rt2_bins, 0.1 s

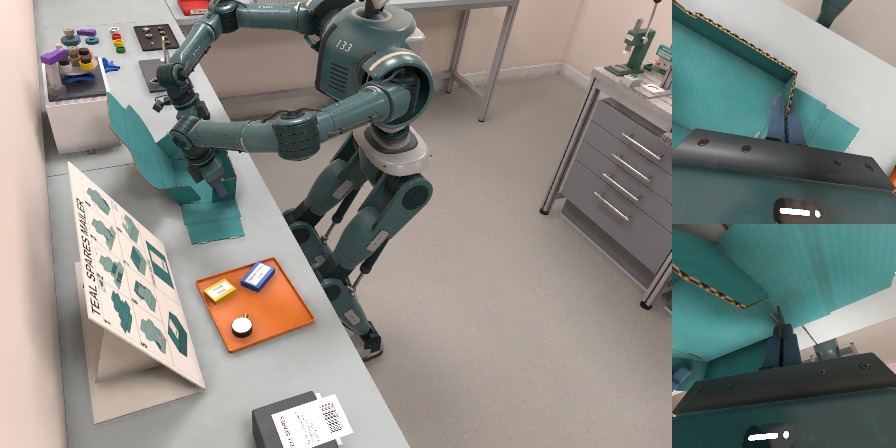R 444 -123 43, -33 13 -94, -30 -95 -3, 2. L 448 116 42, -34 -11 -93, -26 96 -2, 2. Base. Camera 641 1271 915, -32 -70 -64, -93 35 8

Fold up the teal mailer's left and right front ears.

0 128 128 128 127 128 128 185 128 128 128 128 128 128 185 128 128 128
